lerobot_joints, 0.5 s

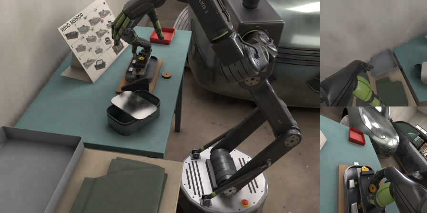R joints 96 30 -114 82 -71 105 17, 438 -231 915, -1 -1 -100, -84 -54 1, 29, tips 15 25 124, 24 69 125, 6 69 125, -10 41 66, -21 39 59. L joints 126 55 -68 75 84 -110 19, 459 382 1353, 0 0 -100, -100 0 0, 96, tips 15 12 123, 21 -106 124, 4 -106 125, -13 -107 122, -28 -104 102. Torso joints 431. Base. Camera 480 1217 1791, -7 -77 -63, -100 9 1
{"right_j1.pos": 95.8, "right_j2.pos": 29.6, "right_j3.pos": -114.4, "right_j4.pos": 82.2, "right_j5.pos": -71.0, "right_j6.pos": 105.4, "right_j7.pos": 16.6, "right_grip.pos": 30, "right_thumb_x.pos": 14.8, "right_thumb_y.pos": 24.9, "right_thumb_z.pos": 124.1, "right_index_x.pos": 23.6, "right_index_y.pos": 69.0, "right_index_z.pos": 125.3, "right_middle_x.pos": 5.8, "right_middle_y.pos": 68.8, "right_middle_z.pos": 125.1, "right_ring_x.pos": -10.2, "right_ring_y.pos": 40.7, "right_ring_z.pos": 65.6, "right_little_x.pos": -21.3, "right_little_y.pos": 39.4, "right_little_z.pos": 59.0, "left_j1.pos": 125.7, "left_j2.pos": 54.8, "left_j3.pos": -68.2, "left_j4.pos": 75.2, "left_j5.pos": 83.7, "left_j6.pos": -109.8, "left_j7.pos": 19.2, "left_grip.pos": 100, "left_thumb_x.pos": 15.1, "left_thumb_y.pos": 12.0, "left_thumb_z.pos": 123.1, "left_index_x.pos": 21.1, "left_index_y.pos": -105.7, "left_index_z.pos": 124.2, "left_middle_x.pos": 4.0, "left_middle_y.pos": -106.2, "left_middle_z.pos": 125.3, "left_ring_x.pos": -12.5, "left_ring_y.pos": -106.9, "left_ring_z.pos": 121.5, "left_little_x.pos": -28.1, "left_little_y.pos": -104.4, "left_little_z.pos": 102.2, "t1.pos": 431.1, "forward.pos": 0.0, "left.pos": 0.0, "turn_left.pos": 0.0}

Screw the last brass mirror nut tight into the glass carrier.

{"right_j1.pos": 103.4, "right_j2.pos": 32.0, "right_j3.pos": -122.0, "right_j4.pos": 109.1, "right_j5.pos": -100.6, "right_j6.pos": 97.9, "right_j7.pos": -20.8, "right_grip.pos": 30, "right_thumb_x.pos": 15.0, "right_thumb_y.pos": 25.4, "right_thumb_z.pos": 124.2, "right_index_x.pos": 23.6, "right_index_y.pos": 68.4, "right_index_z.pos": 125.3, "right_middle_x.pos": 5.7, "right_middle_y.pos": 68.5, "right_middle_z.pos": 125.1, "right_ring_x.pos": -10.2, "right_ring_y.pos": 39.8, "right_ring_z.pos": 66.2, "right_little_x.pos": -21.4, "right_little_y.pos": 39.5, "right_little_z.pos": 59.5, "left_j1.pos": 125.9, "left_j2.pos": 54.6, "left_j3.pos": -68.3, "left_j4.pos": 74.8, "left_j5.pos": 83.7, "left_j6.pos": -109.9, "left_j7.pos": 19.0, "left_grip.pos": 100, "left_thumb_x.pos": 15.1, "left_thumb_y.pos": 12.0, "left_thumb_z.pos": 123.1, "left_index_x.pos": 21.1, "left_index_y.pos": -105.7, "left_index_z.pos": 124.2, "left_middle_x.pos": 4.0, "left_middle_y.pos": -106.2, "left_middle_z.pos": 125.3, "left_ring_x.pos": -12.5, "left_ring_y.pos": -106.9, "left_ring_z.pos": 121.5, "left_little_x.pos": -28.1, "left_little_y.pos": -104.4, "left_little_z.pos": 102.2, "t1.pos": 429.3, "forward.pos": 0.0, "left.pos": 0.0, "turn_left.pos": 0.0}
